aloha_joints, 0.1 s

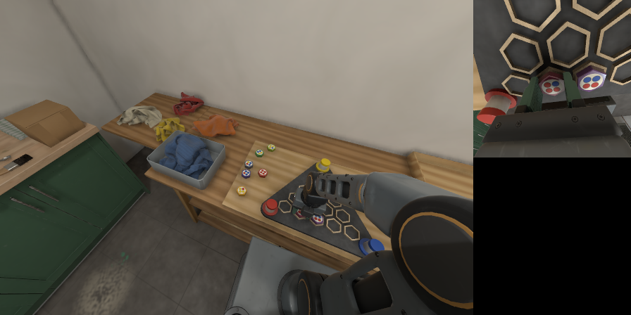R joints -11 1 144 0 36 13, 320 47 47, -1 -1 -100, -4 -100 1, 38. Torso joints 511. Base. Camera 12 194 635, 60 23 -76, 36 -93 0
[-0.184, 0.014, 2.507, -0.008, 0.633, 0.231, 0.41, 0.511, 0.000, 0.000, 0.000]

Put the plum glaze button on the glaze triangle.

[-0.184, 0.014, 2.507, -0.008, 0.632, 0.231, 0.52, 0.511, 0.000, 0.000, 0.000]
